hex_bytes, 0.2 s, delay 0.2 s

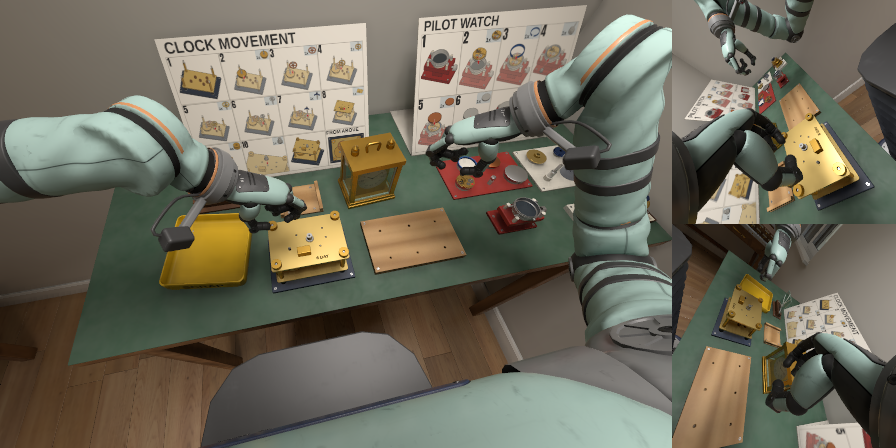R 189 323 295, 0 100 0, -93 0 36, 12, tips 14 22 90, 15 56 91, 5 37 62. L -82 360 216, 2 100 -2, -93 1 -38, 11, tips 15 -23 91, 15 -56 91, 5 -36 62. Base. Head -12 53. Camera 534, 2 86 52, 100 -2 0

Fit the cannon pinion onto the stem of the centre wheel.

800800800800800800D8780080080080080080080080080081B8D17AC800800800DDB800800800800800800800800800800800800800800
